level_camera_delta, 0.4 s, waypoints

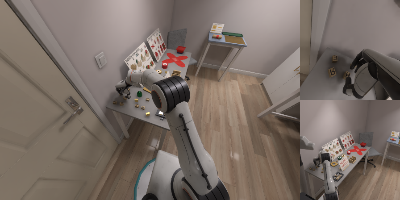R -227 684 605, 1 100 -1, -82 2 57, 18, tips 24 38 155, 24 95 157, 9 61 105, -14 57 94, -30 56 84. Base. Camera 721, 0 77 64, 100 0 0

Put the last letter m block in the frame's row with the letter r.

R497523502501500501499t500500500i500500500m500500500r500501499l500500500 B500500500
